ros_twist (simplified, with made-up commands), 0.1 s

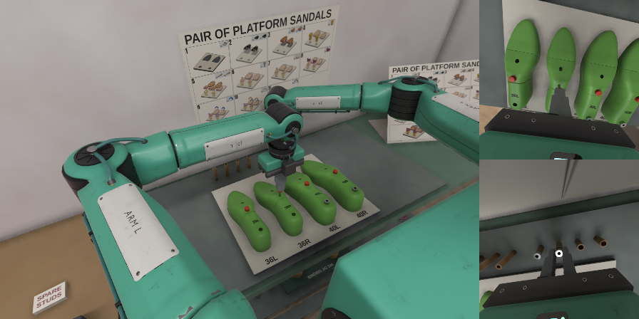R 722 -141 55, 1 0 -100, 0 -100 0, 14. L 487 -12 126, 1 0 -100, 0 -100 0, 0. Base. Camera 84 257 614, 73 -28 -62, -42 -90 -8

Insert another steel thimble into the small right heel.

right_twist: {linear: {x: 0.000, y: 0.000, z: 0.000}, angular: {x: 0.00, y: 0.00, z: 0.00}}
right_gripper: {position: 0.000}
left_twist: {linear: {x: 0.004, y: 0.002, z: -0.061}, angular: {x: 0.00, y: 0.00, z: 0.00}}
left_gripper: {position: 0.000}
cmd_vel: {linear: {x: 0.000, y: 0.000}, angular: {z: 0.00}}
